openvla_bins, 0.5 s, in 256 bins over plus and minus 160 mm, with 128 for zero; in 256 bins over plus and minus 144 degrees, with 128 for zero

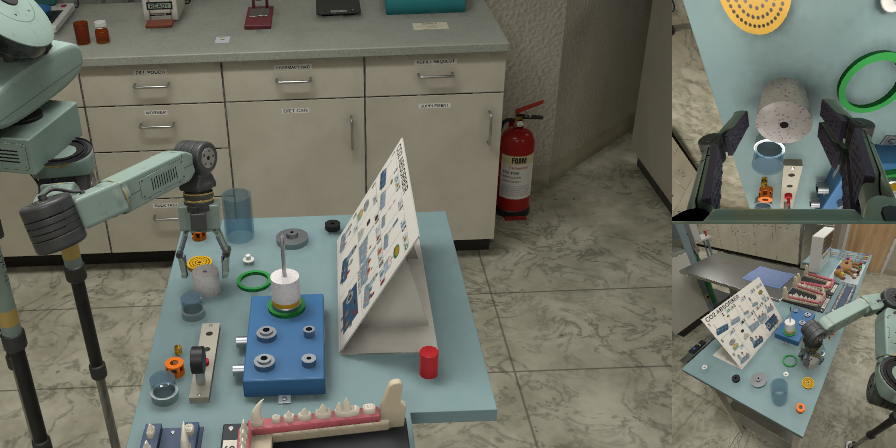R -281 97 1910, 4 96 26, 100 -6 4, 75. Base. Camera 1090, -3 -86 -50

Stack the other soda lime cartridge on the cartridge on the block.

128 130 129 128 128 128 110 128 128 128
